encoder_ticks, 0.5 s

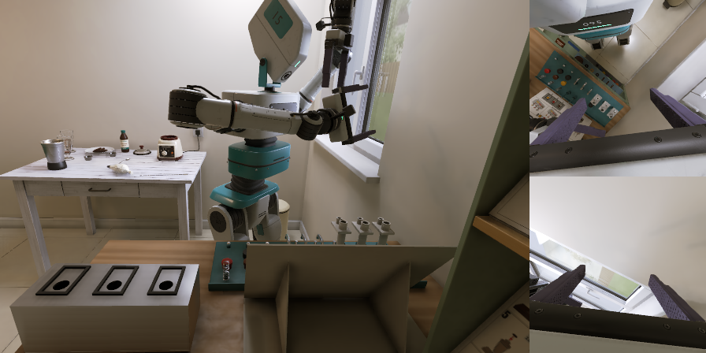R joints 114 63 -114 116 40 27 -48, 474 -47 474, 28 95 13, 32 4 -95, 128. L joints 145 13 -89 73 -39 114 -107, 320 40 546, 0 0 -100, 0 100 0, 128. Torso joints 393. Base. Camera 720 -933 539, -54 78 -33, 81 59 5
3340,2765,755,3369,2499,2358,1498,128,3692,2195,1035,2883,1601,3348,826,128,393,0,0,2048

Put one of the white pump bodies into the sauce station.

3173,2865,799,3403,2891,2092,1790,128,3692,2196,1035,2883,1601,3348,826,128,393,0,0,2048
